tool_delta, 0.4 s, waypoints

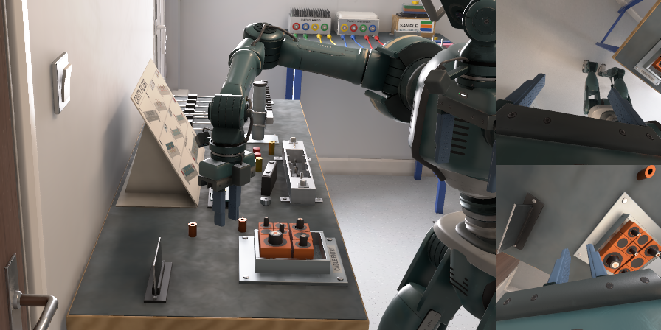R -23 582 1322, 1 100 1, 65 -1 76, 29. L 317 350 983, 0 100 0, -36 0 93, 110. Base. Camera 696, 1 34 94, 100 -3 0

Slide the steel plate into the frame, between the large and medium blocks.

R533425503500500555494 L500500500
